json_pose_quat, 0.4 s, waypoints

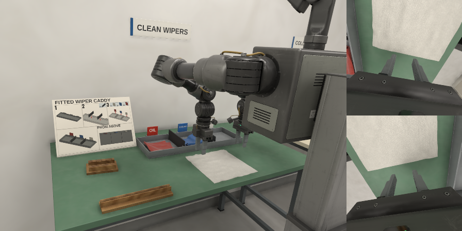R 446 -131 92, -1 0 -100, 100 4 -1, 44. L 434 134 93, -1 0 -100, -100 -4 1, 44. Base. Camera -481 738 583, 86 -42 -28, -42 -91 6
{"right": {"position": [0.446, -0.131, 0.092], "rotation": [0.006, -0.691, -0.722, 0.004], "gripper": 0.044}, "left": {"position": [0.434, 0.134, 0.093], "rotation": [0.002, 0.721, -0.693, -0.004], "gripper": 0.044}, "base": [0.000, 0.000, 0.000]}

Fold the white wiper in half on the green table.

{"right": {"position": [0.419, -0.130, 0.096], "rotation": [0.001, -0.690, -0.723, -0.001]}, "left": {"position": [0.407, 0.130, 0.097], "rotation": [-0.001, 0.721, -0.693, 0.001]}}
